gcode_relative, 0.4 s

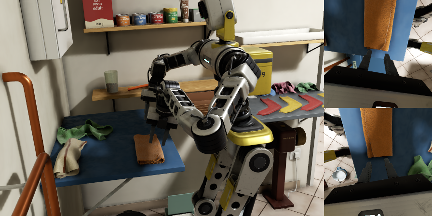R 333 -125 96, 23 16 -96, 96 14 26, 37. L 334 126 95, 23 -16 -96, -96 14 -26, 37. Base. Camera 440 1231 588, -11 -94 -31, -99 13 -5

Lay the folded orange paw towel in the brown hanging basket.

T1 G91 G1 X5.2 Y2.5 Z-1.8 A0.7 B4.3 C-16.1 S42.8
T2 G91 G1 X3.9 Y-2.2 Z-1.9 A-0.9 B4.2 C16.1 S42.8
